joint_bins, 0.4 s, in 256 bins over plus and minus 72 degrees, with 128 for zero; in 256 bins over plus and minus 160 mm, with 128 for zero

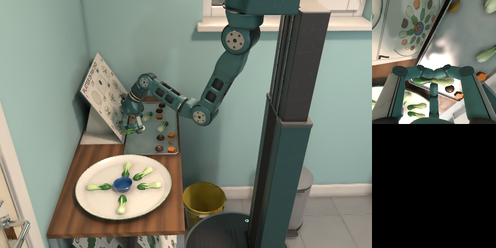R joints 29 14 99 19 -78 152, 476 -182 64, 0 -1 -100, -100 -2 0, 13, tips 0 -8 136, 6 4 137, -26 15 137. Torso joints 690. Base. Camera 300 1148 935, -3 -84 -54, -100 3 1

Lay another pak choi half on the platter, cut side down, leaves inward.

116 133 121 148 113 94 1 128 129 127 126 127 127 130 127 127 128 128 128 128
